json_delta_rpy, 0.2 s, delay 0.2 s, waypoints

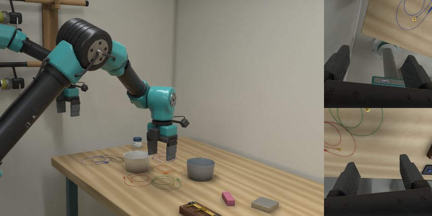R 654 -258 139, 2 1 -100, 4 -100 -1, 73. L 629 278 206, 0 0 -100, 0 -100 0, 94. Camera -269 -1138 521, 71 68 -17, 69 -72 3

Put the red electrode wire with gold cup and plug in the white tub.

{"right": {"position": {"x": 35.1, "y": 66.6, "z": -41.6}, "rotation": {"roll": 0.9, "pitch": -9.1, "yaw": 17.1}, "grip": 0.63}, "left": {"position": {"x": 0.0, "y": 0.0, "z": -0.2}}}
